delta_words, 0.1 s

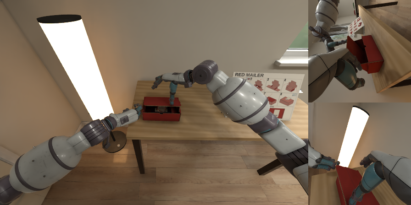R 49 417 519, -30 95 6, -66 -25 70, 119, tips 21 -13 152, 30 128 154, 6 129 155. L -131 500 477, -6 40 91, -98 17 -14, 30, tips 21 -33 153, 30 -83 154, 5 -84 154. Base. Head 0 43. Camera 1410, 0 68 73, 100 0 0

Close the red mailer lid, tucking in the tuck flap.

R down 1 away 1 tipaway 0t501500499i500501500m500500500 L left 17 up 17 away 15 tipnear 8 open 1t500500500i500500500m500500500 B500500500 E500500
